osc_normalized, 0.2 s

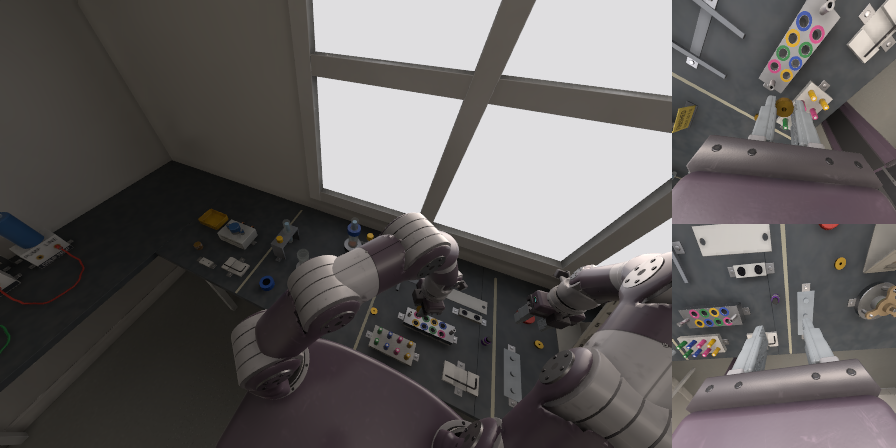R 460 -373 226, -1 0 -100, 10 -100 0, 50. L 399 -93 159, 0 0 -100, -90 -43 0, 24. Base. Camera 15 32 913, 60 28 -75, 42 -91 0

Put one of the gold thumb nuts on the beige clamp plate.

[0.000, 0.009, 0.003, 0.000, 0.000, 0.000, -0.07, 0.000, 0.008, 0.001, 0.000, 0.000, 0.000, 0.67, 0.000, -0.058, 0.000]
